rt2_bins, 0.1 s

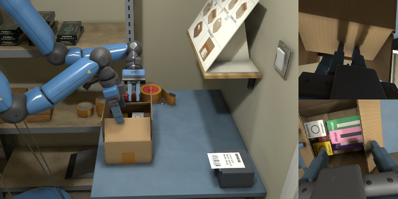R 523 -17 175, 26 -1 -97, 1 -100 1, 94. L 569 96 158, 1 -76 -65, 100 2 0, 21. Base. Camera 617 -994 834, 1 85 -53, 100 -1 1

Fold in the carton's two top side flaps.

0 128 132 122 128 128 128 0 128 125 123 128 128 128 200 128 128 128
